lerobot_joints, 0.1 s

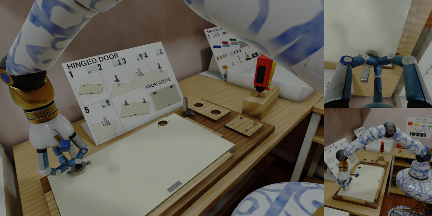R joints -18 52 9 73 -9 56 -35, 585 229 72, 0 -1 -100, 43 90 -1, 6, tips 0 -11 132, 10 6 132, -9 5 132. Torso joints 516. Base. Camera 136 256 416, 69 -54 -48, -65 -76 -9
{"j1.pos": -18.4, "j2.pos": 51.9, "j3.pos": 9.1, "j4.pos": 72.9, "j5.pos": -9.1, "j6.pos": 56.1, "j7.pos": -35.2, "grip.pos": 4, "thumb_x.pos": 0.0, "thumb_y.pos": -10.9, "thumb_z.pos": 132.1, "index_x.pos": 10.0, "index_y.pos": 5.6, "index_z.pos": 132.0, "middle_x.pos": -9.0, "middle_y.pos": 4.8, "middle_z.pos": 132.0, "t1.pos": 516.1, "forward.pos": 0.0, "left.pos": 0.0, "turn_left.pos": 0.0}

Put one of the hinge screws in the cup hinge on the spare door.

{"j1.pos": -17.9, "j2.pos": 53.4, "j3.pos": 9.0, "j4.pos": 70.2, "j5.pos": -9.1, "j6.pos": 56.8, "j7.pos": -36.1, "grip.pos": 2, "thumb_x.pos": 0.0, "thumb_y.pos": -10.1, "thumb_z.pos": 131.9, "index_x.pos": 8.0, "index_y.pos": 4.6, "index_z.pos": 130.3, "middle_x.pos": -6.6, "middle_y.pos": 3.9, "middle_z.pos": 130.4, "t1.pos": 516.1, "forward.pos": 0.0, "left.pos": 0.0, "turn_left.pos": 0.0}
